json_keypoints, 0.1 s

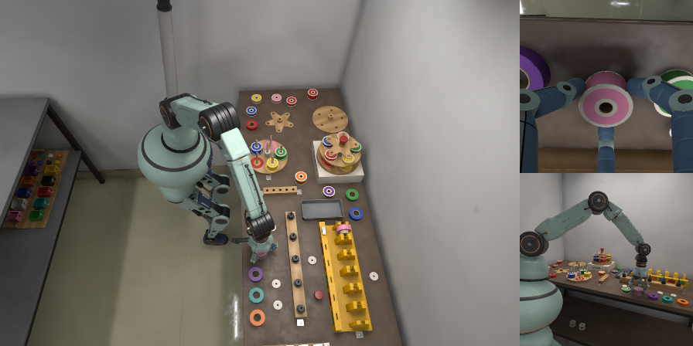R 270 -488 26, 0 0 -100, 48 88 0, 46, tips 0 -31 146, 27 15 146, -27 15 146. Base. Camera 242 -947 1290, 3 54 -84, 100 -5 0
{"arm": {"points": [269.5, -488.2, 146.4, 253.9, -517.1, 26.3, 285.8, -459.0, 26.5], "thumb": [0.0, -31.3, 146.4], "index": [26.9, 15.2, 146.4], "middle": [-27.2, 15.4, 146.2]}, "base": [0.0, 0.0, 0.000]}

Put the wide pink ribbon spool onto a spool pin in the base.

{"arm": {"points": [269.7, -484.8, 163.4, 257.8, -506.8, 43.3, 282.3, -462.5, 43.4], "thumb": [0.0, -19.2, 141.8], "index": [11.1, 6.1, 139.7], "middle": [-10.9, 6.2, 139.6]}, "base": [0.1, 0.0, 0.000]}
